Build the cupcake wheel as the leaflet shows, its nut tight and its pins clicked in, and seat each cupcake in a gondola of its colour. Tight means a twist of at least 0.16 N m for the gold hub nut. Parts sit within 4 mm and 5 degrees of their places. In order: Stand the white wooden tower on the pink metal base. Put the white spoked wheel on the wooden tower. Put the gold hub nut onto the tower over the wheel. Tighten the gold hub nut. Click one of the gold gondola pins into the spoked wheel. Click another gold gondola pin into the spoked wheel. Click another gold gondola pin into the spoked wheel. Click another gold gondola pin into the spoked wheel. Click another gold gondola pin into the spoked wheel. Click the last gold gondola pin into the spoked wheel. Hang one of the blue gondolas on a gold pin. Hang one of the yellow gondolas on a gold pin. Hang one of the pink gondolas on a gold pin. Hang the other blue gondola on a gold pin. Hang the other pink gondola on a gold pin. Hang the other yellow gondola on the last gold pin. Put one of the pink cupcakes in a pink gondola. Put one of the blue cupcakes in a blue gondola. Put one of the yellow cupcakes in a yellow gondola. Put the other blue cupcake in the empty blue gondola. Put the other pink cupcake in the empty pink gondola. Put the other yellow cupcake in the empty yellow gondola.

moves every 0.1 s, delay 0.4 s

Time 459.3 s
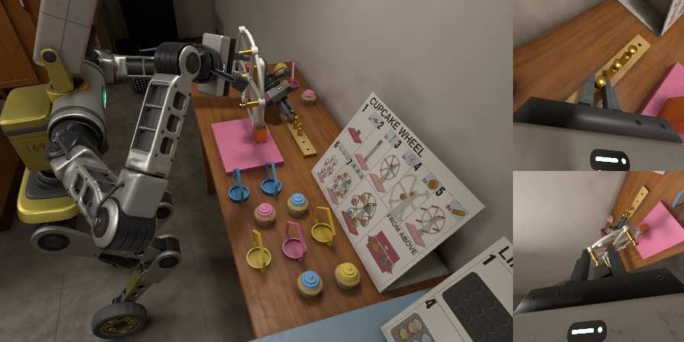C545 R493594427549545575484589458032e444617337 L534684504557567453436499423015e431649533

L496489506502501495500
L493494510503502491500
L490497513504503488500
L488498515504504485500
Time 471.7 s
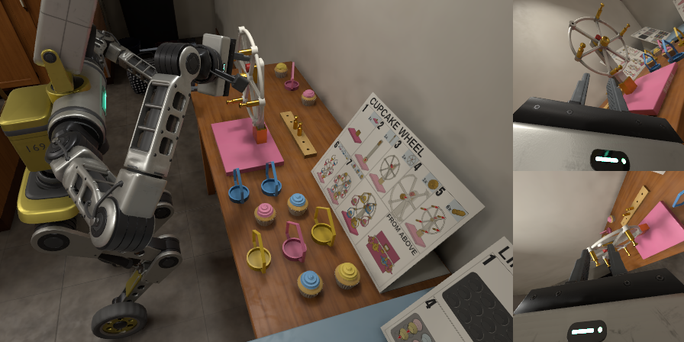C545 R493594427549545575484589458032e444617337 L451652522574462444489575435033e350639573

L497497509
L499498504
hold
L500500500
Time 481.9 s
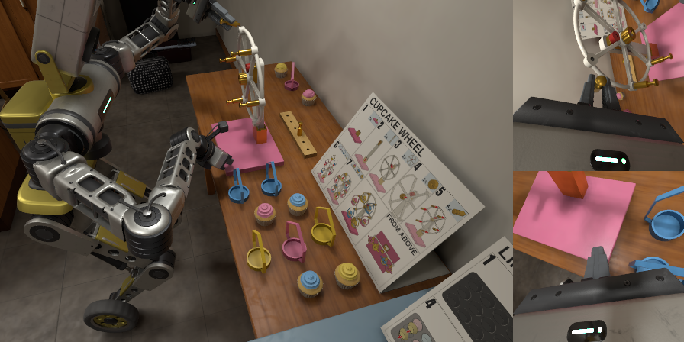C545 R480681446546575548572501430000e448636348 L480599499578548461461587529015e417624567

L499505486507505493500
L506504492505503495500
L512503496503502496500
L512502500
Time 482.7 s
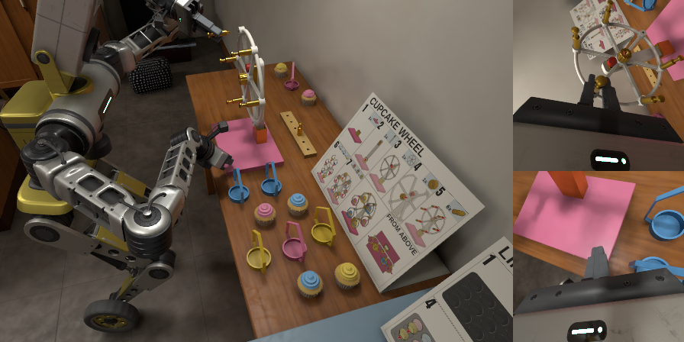C545 R480681446546575548572501430000e448636348 L477601486582538457487585550015e420625565

hold
hold
R500505500 L505500503500501501500
R500510500 L510500505500502502500
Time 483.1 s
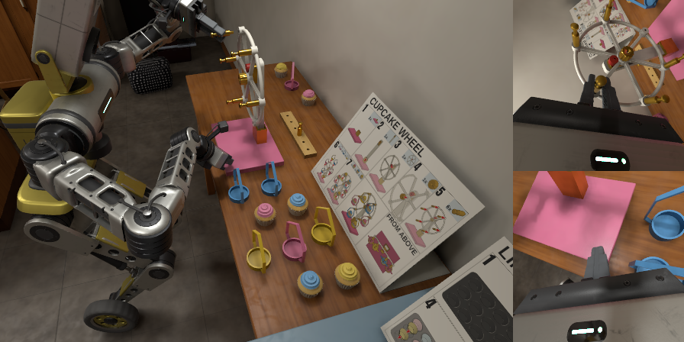C545 R480681446546575548572501430000e448636348 L478601486582538457487585550015e420626565

R500510500 L511501505
R500507500 L509500503
R500505500 L508499503499500500500
R500505500 L508499503499500501500
L508500502
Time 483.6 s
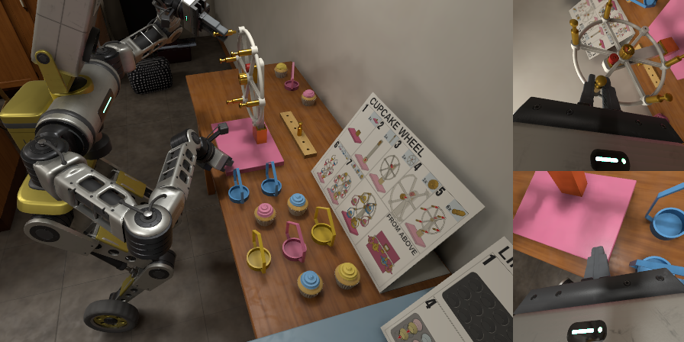C545 R480684446546575548572501430000e448638348 L481601488580540456486585550015e420627565

L507500502500500501500
L505501502
hold
hold
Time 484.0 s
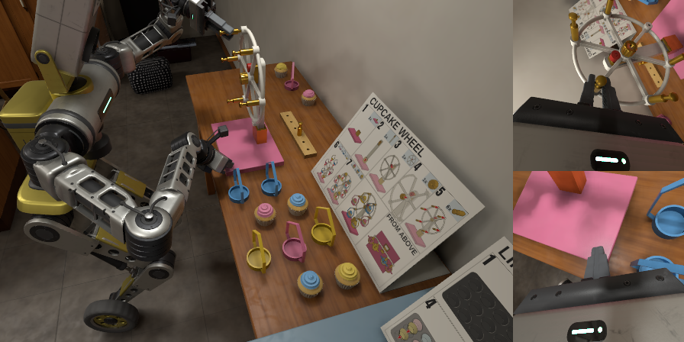C545 R480685446546574548572500430000e448638348 L484601489580540455485586550015e421627564

L506501502
L508501502
L509501503
L510501503
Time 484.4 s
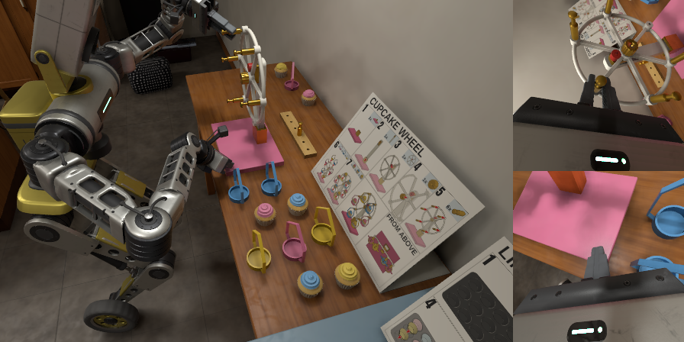C545 R480685446547574548572500430000e448638348 L485601489580540455485585550015e421627564

R500505500499500501500 L509501503
hold
hold
R500500500 L501502501500498499500
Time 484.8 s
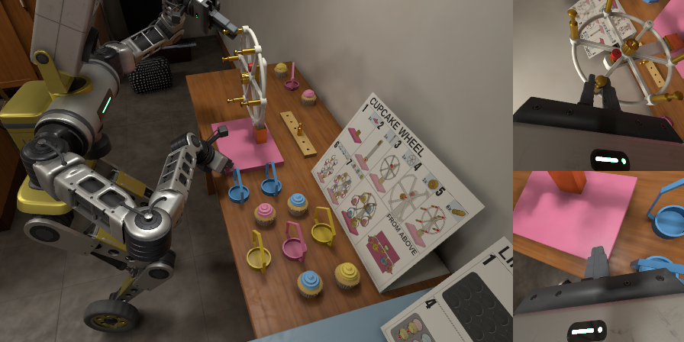C545 R480685446547574548572500430000e448638348 L487601490579540454485585550015e422627564

R499494499 L497502499501498498500
R499484499 L495502499501498498500
R498477497 L494501498501499498518
R495474493
R494474488500501501500 L498500500
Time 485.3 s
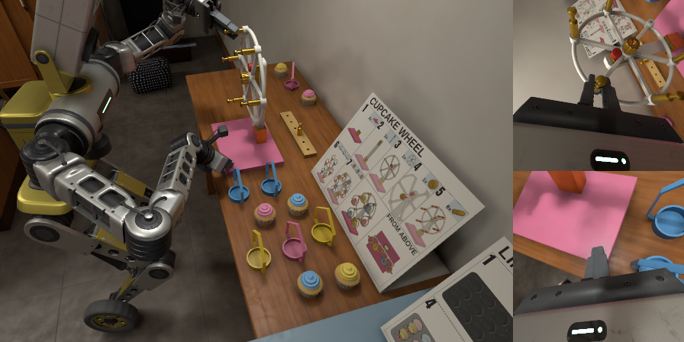C545 R480684446546575548572500430000e448638348 L486601490580539455486586550015e422627564

R495482477500505505500 L494499501
R496491466499508508500 L489497502
R499498457499510511500 L481495502e489495506
R502502452498511513500 L476494504e485494508
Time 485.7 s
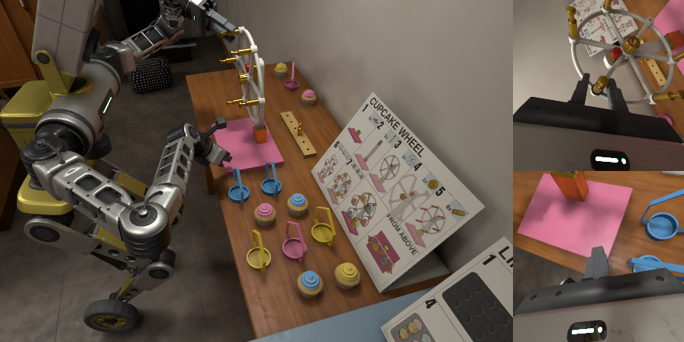C545 R478673443546575547571501430000e446631344 L484601489582538457487585551033e421627565

R506500451498511513500 L474490506499501500500
R509497452499511512500 L477485508498502501500
R510495457499510510500 L486477511496503501500
R510494464498509509500 L496471513495505502500
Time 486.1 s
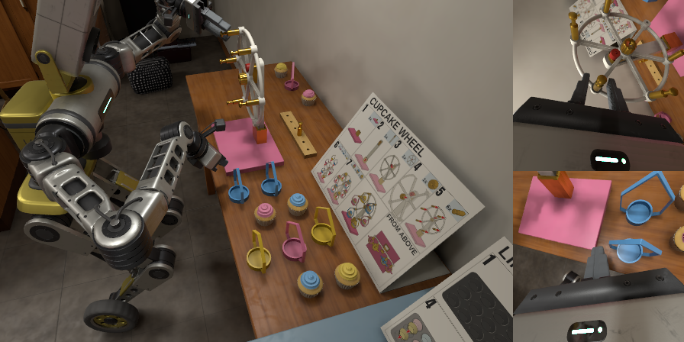C545 R477671427541582541561509421000e436628333 L478600490582538457487585551033e416625567

R509495472498507508500 L500472509494505502500
R507496478499505506500 L500476503494505501500
R505497485500503503500 L500483500496504501500
R503498491500502502500 L500490500497502501500
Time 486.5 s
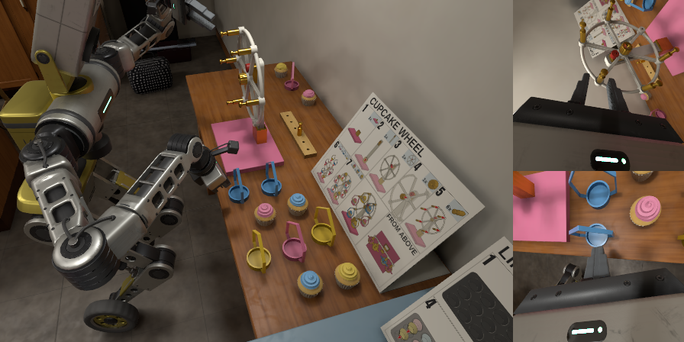C545 R481669407532588533546516413000e427627326 L470592494580537452488587547033e413623568

hold
R501500499 L500499499
hold
hold
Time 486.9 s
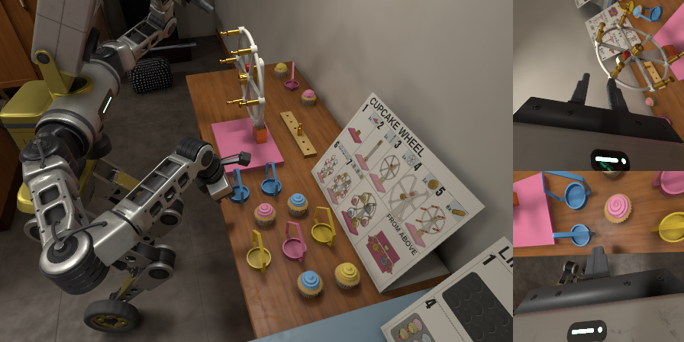C545 R484667399527591531539519410000e425626325 L470582496575535444489590542033e416622567

hold
B500500492
B500500478
R500500499 B500500463
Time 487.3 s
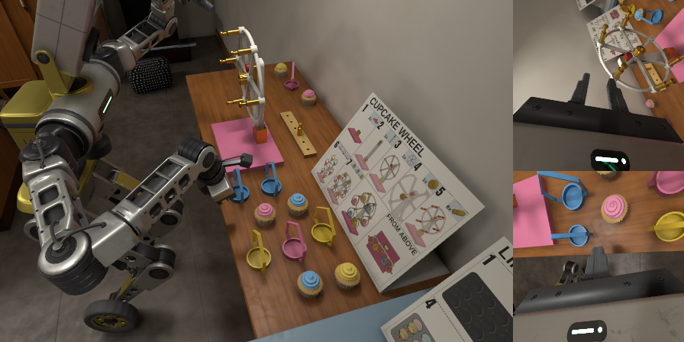C545 R484667398527591530538519409000e425626325 L470582496575534444489591541033e416621567

R500500499500501500500 L501500499 B500500450
R499500499 L501500499500501500500 B500500440
B500500434
B500500431
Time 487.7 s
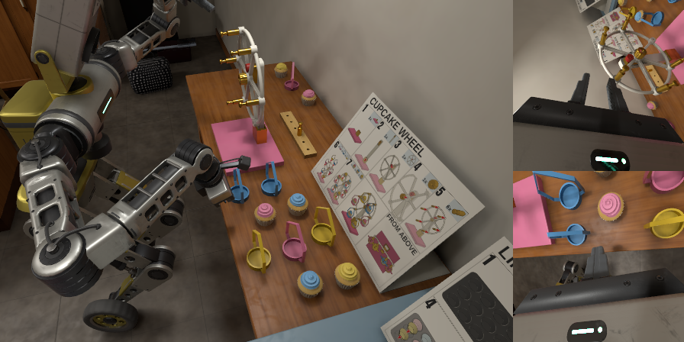C545 R482667393528591529534519408000e417626322 L472582491573534441491591541033e424621564

B500500432
R500500500 B500500438
B500500447
B500500458
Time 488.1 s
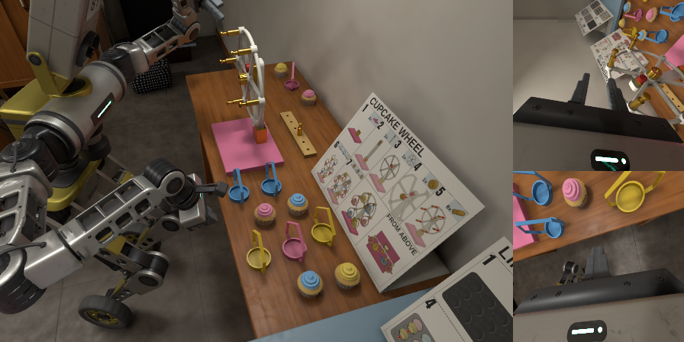C545 R468667370534591522512519403000e392626315 L480582468557534426500591542033e447622551

B500500472
R501500501 L500500501 B500500487
L500500502
hold
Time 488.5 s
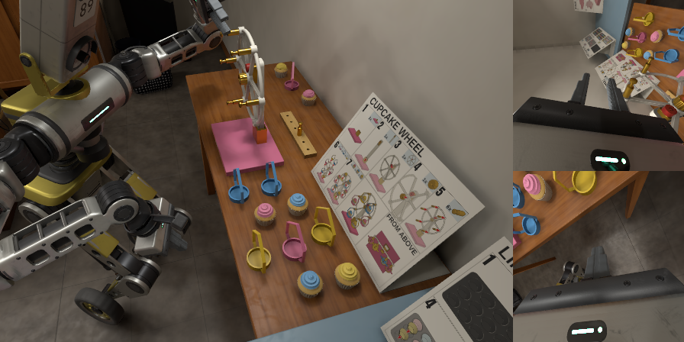C545 R454667355537591516496519402000e370626314 L483582450544534417507591542033e464622537

hold
hold
R500499500 L500499500
R500494500e500494500 L500494500e500494500
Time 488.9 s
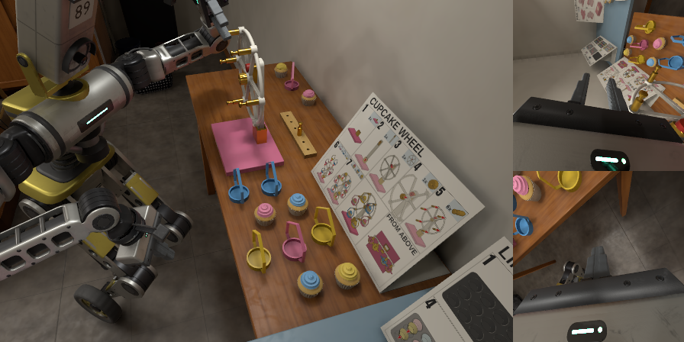C545 R452667354538591515494519402000e367626314 L483582448542534416508591541033e465622535

R500486500e500486500 L500486500e500486500
R500479500e500480500 L500479500e501480499
R500475500e500478500 L500475500e502476498
R500475500e500477500 L500475500e501476498
R500479500e500480500 L500478500e501479499
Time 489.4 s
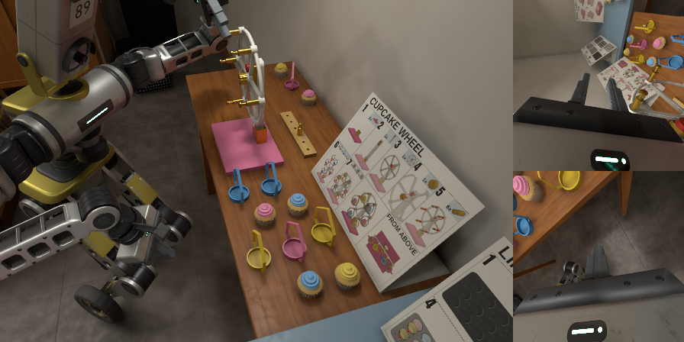C545 R452665354538591515494519402000e367623314 L483580448542534416508591541033e466619535

R500480500e500480500 L500480500e500480500
R500480500e500480500 L500480500e500480500
R500481500e500481500 L500481500e500481500
R500482500e500481500 L500482500e500482501
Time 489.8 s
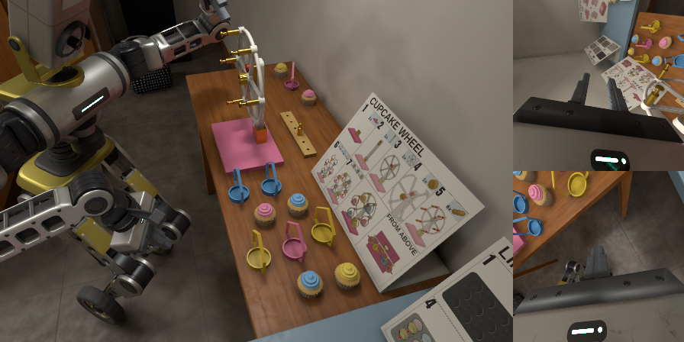C545 R452654354538591515494519402000e367614314 L483569448542534416508591541033e466608534

R500485500e500481500 L500484500e498483503
R500490500e499485500 L500490500e497487505
hold
hold
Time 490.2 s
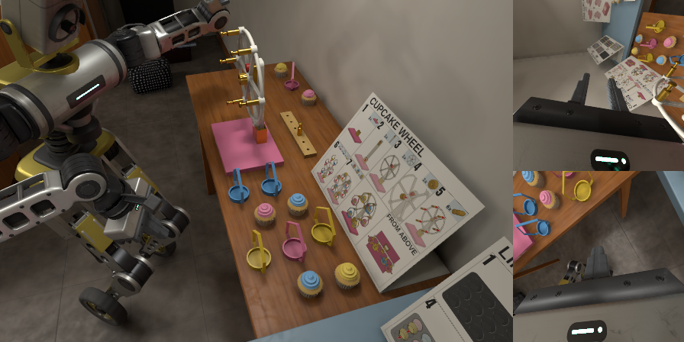C545 R452645354538591515494519402000e367605314 L483559448542534416508591541033e466600534

hold
hold
hold
L507503502499499503496
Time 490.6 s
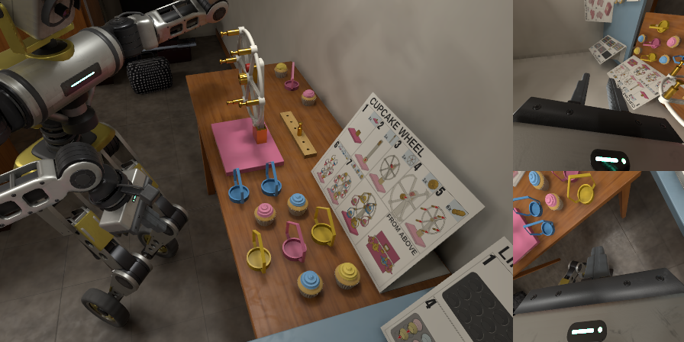C545 R452642354538591515494519402000e367601314 L483557448542534416508591541033e465597535

L516508503499499506500
L526514506498498509500
L534519508497497513500
L539524510497496515500
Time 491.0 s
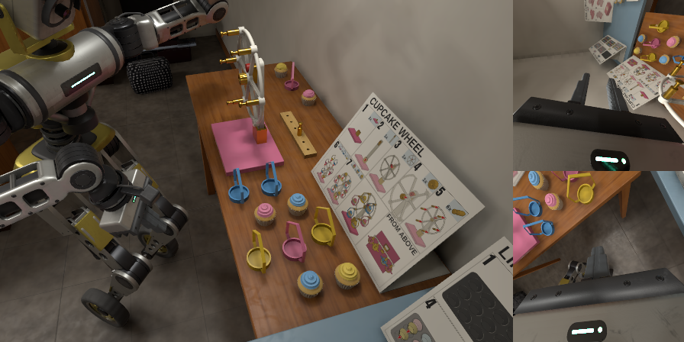C545 R452642354538591515494519402000e367601314 L484557448542535416506591541029e465597536

L542529512497495516500
L541533513496494516500
L539535514496493516500
L537536516496492516500
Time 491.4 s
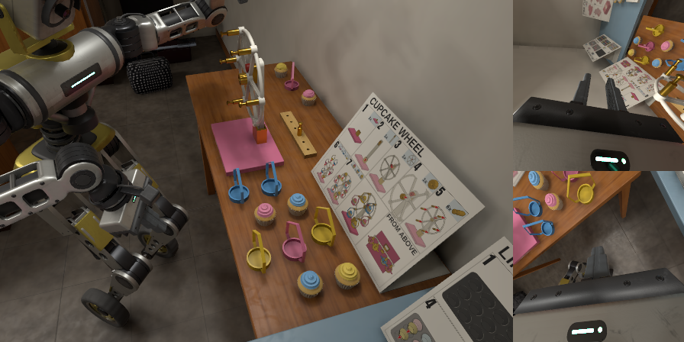C545 R452642354538591515494519402000e367601314 L498565451539539416488592537029e463602538

L535538517496491515500
L532540517497491514500
L530542518497491514500
L527543519497491515500
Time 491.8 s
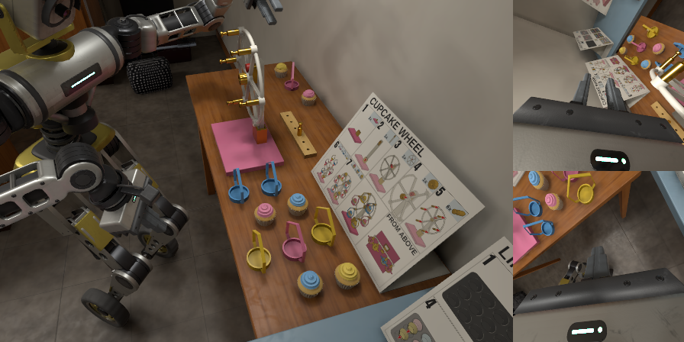C545 R452642354538591515494519402000e367601314 L516581458537543418461588529029e460607541

L524544520497491515500
L521545521497491515500
L518546522498491516500
L513547522498492517500
